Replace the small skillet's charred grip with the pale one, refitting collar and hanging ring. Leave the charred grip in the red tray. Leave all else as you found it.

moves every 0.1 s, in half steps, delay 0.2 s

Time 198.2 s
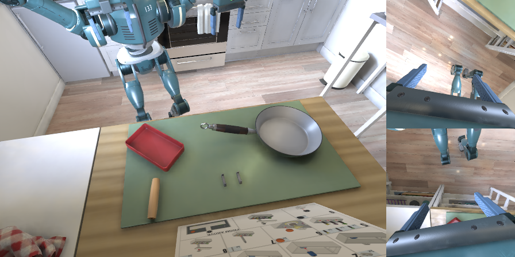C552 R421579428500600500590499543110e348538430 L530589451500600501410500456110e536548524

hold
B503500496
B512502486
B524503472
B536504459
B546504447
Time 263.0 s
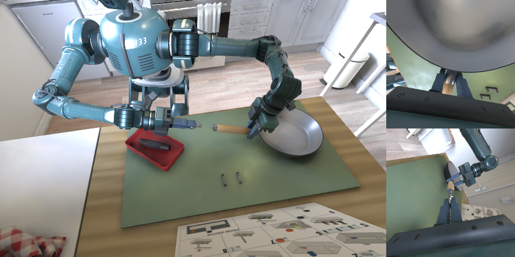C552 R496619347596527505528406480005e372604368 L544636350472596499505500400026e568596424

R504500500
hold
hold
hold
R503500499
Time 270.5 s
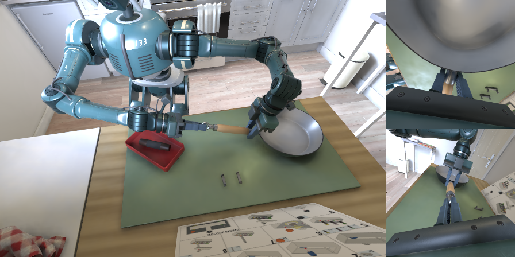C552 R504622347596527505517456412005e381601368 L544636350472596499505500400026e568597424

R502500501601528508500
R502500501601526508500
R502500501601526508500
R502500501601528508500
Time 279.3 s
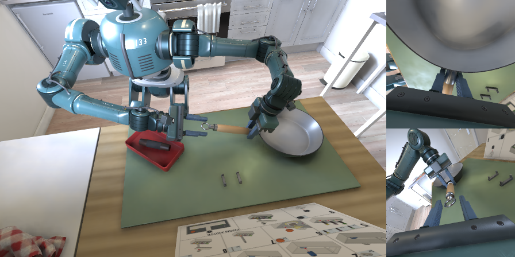C552 R505622347596528505497526403042e382595367 L544636351472596499505500400026e568596424

R500500500398472494500
R500500500401472493500
R499498497401472493460
R499500497400472495460
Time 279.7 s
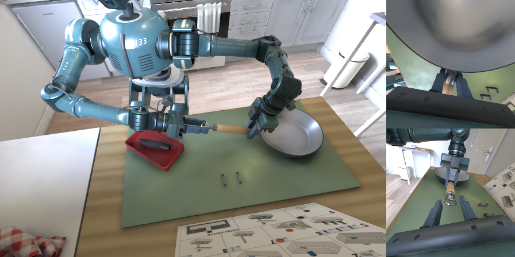C552 R505622347596528505518453414042e381601368 L544636351472596499505500400026e568596424

R500500500413476496462
R501500503483496499500
R501500503559516503500e500478496
R500500500595526505500
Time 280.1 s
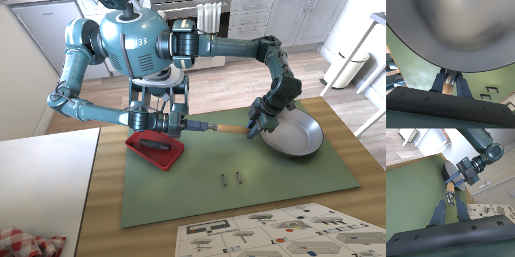C552 R505622347596528505528411464025e381608369 L544636351472596499505500400026e568596424

R500500500602528506500
R500500500602528506500
R502500501602528506500
R502500501601528508500
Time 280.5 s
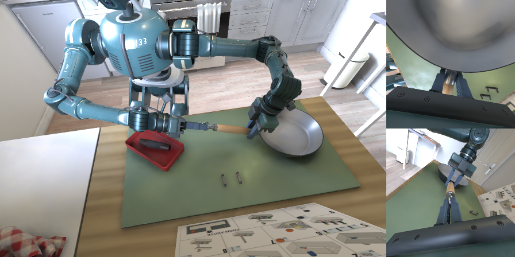C552 R505622347596528505523434429005e381603368 L544636351472596499505500400026e568597424

R502498501601528508500
R502498501601528508500
R502500501601528508500
R502500501599526507500e507466499
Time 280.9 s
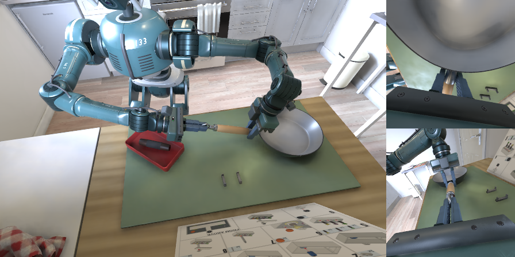C552 R505622347596527505504502400005e382597367 L544636350472596499505500400026e568597424

R502500501601526508500
R502500501601526508500
R502502501601526508500
R502502501601526508500
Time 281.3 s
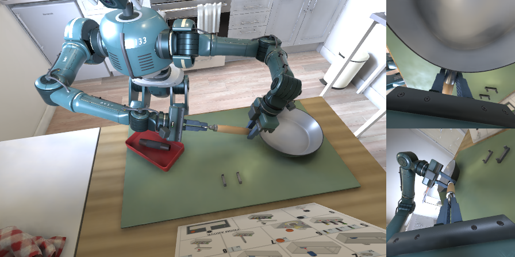C552 R505622347596527504482576438005e383591367 L544636350472596499506500400026e568596424

R502502501595524507500
R501502503559514505500
R501502503521504502500
hold
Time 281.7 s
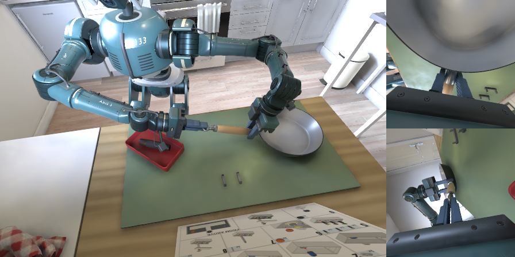C552 R505621347596527504473596509005e384586368 L544636350473596498507500400026e568596424

hold
R502502501458486497537
R502502501415474495500
R500502500398470494500
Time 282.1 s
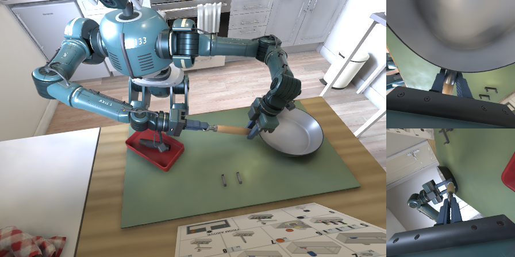C552 R505621347596528504472594519005e384585368 L544636350473596498506500400026e568596424

R498500499398472494500
R499500502398472494500
R500498500399470492500
R500500500399470492500
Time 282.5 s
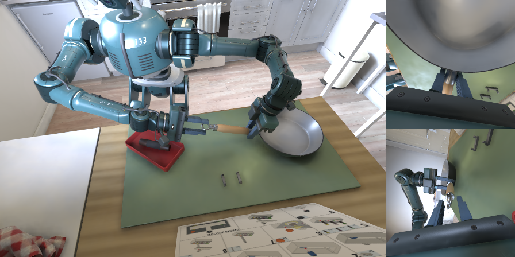C552 R505622347596528504478584450035e383590367 L544636351472596499505500400026e568596425

R500500500401472493500
R499500502400472495500
R500500500398472494500e497518501
R500500500401472493500
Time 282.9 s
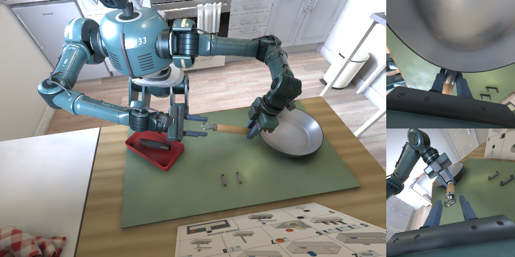C552 R505622347596527505498526404042e382596367 L544636351472596499505500400026e568596425

R500498500401472493500
R499498497399472492500
R498500499398472494460
R498500499398472494460
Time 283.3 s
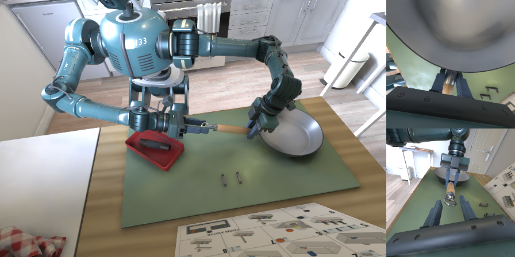C552 R505622347596528505516462409042e382601368 L544636351472596499505500400026e568596424

R500500500407474494460
R501500498443484496500
R500500500479494498500
hold
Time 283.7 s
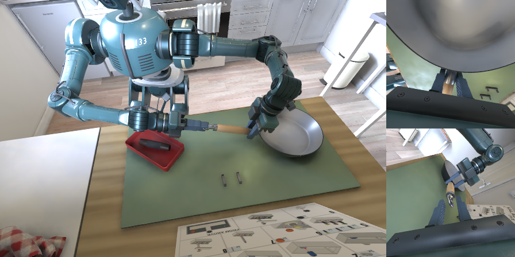C552 R505622347596528505528408473023e382608369 L544636351472596499505500400026e568596424

hold
R500500500
hold
hold
R500500500542512503500e498478495
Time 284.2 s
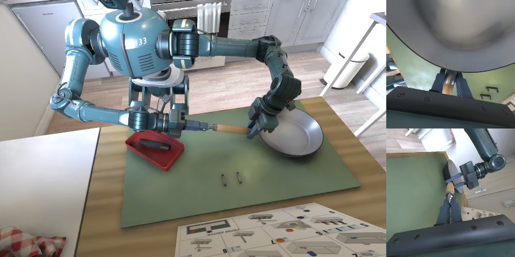C552 R505622347596527505528406482005e382609369 L544636351472596499505500400026e568596424

R501500503585524505500
R501500503601528508500
R502500501601528508500
R502500501602528506500
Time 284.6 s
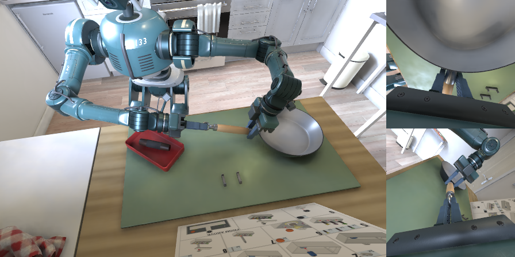C552 R505622347596527504525421444005e381606368 L544636351472596499505500400026e568596424

R502498501602528506500
R502498501599528507500
R502498501601528508500
R502498501601528508500
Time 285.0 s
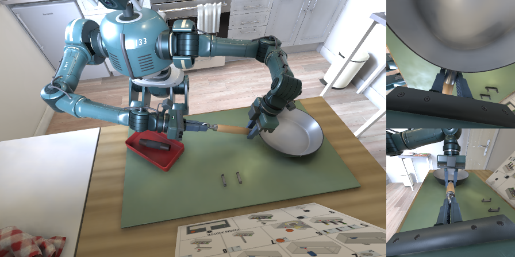C552 R505622347596527504509484402005e381600367 L544636350472596499505500400026e568596424

R502498501601526508500
R502500501601526508500
R502500501601528508500
R502500501601528508500
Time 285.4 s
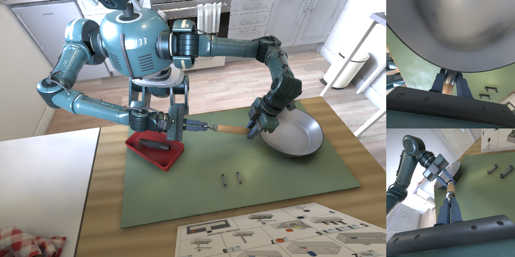C552 R505622347596527505488556418005e382594367 L544636350472596499506500400026e568596424

R503500499597526506500
R503502499576520504500e510478502
R500500500466490499500 L500500500500500500500
hold
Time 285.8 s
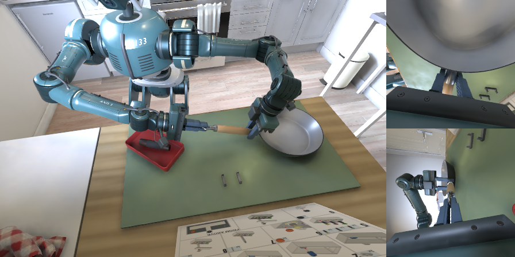C552 R505622347596528504474593476005e383589367 L544636350473596499506501400026e568596424

hold
hold
hold
R499500502496498500540 L500500500498500499522
R499500502497498501540
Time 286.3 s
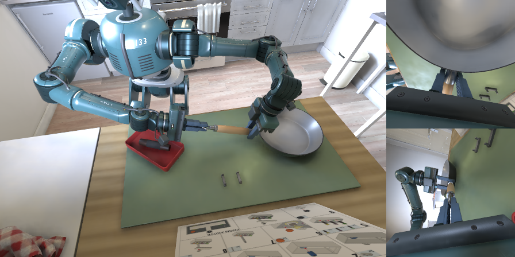C552 R505622347596527504477587456005e383589367 L544636350472596499506501400026e568596424

R500500500497500501540
hold
hold
hold
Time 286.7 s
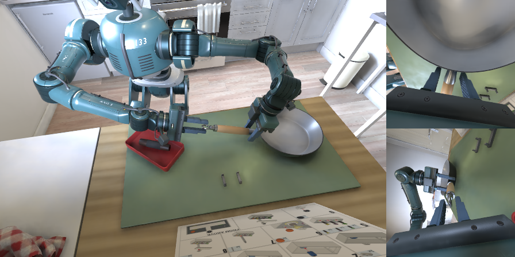C552 R505622347596528504477586455028e383589367 L544636350473596499506500400048e568596424

hold
hold
R489496500 L504488500
R472492499 L509470499
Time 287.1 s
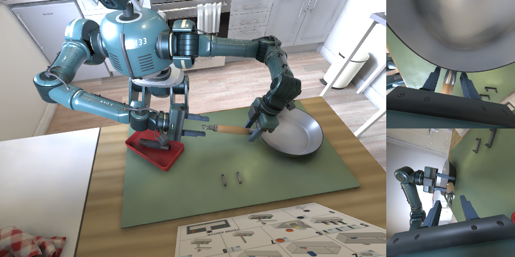C552 R505622347596528504477586455046e383589367 L544636350473596498506500400048e568596424

R451482499500500500540 L513444501500500500540
R434470496500500500540 L516422503500500500540
R432456497500498500540 L516410503500500500540
R444444500500498500540 L513410501502500501540
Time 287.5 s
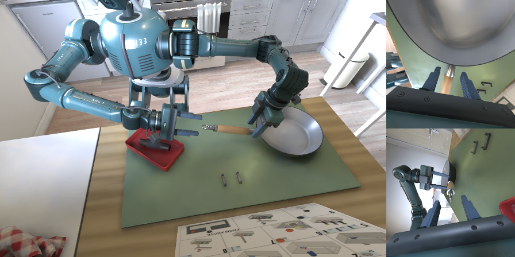C552 R497619347596528503477586455054e377587367 L547627350473596498506500400053e568596423

R459446500500500500540 L508424501502500501540
R472458499500500500533 L504446500500500500535
R483476499 L503468499
R494490500
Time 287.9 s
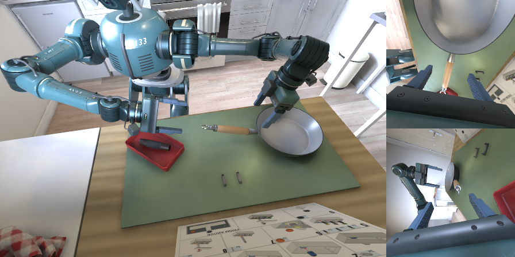C552 R486608346596528503477586455090e365578369 L549609351472596499506500400089e568591418

L500498500
hold
hold
hold
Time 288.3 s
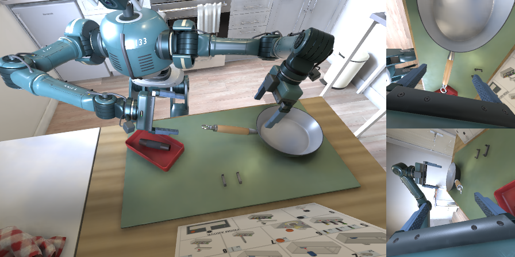C552 R485606346596528504477586455110e363576370 L549606350472596498506500400110e567590417

hold
hold
hold
hold
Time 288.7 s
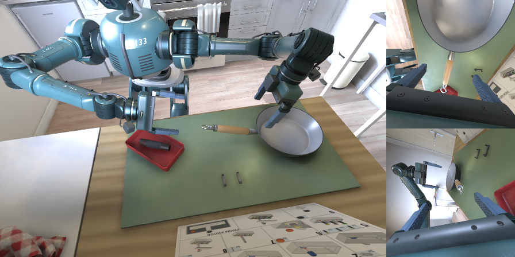C552 R485606346596528504477586455110e363576370 L549606350472596498506500400110e567590417

hold
hold
hold
hold
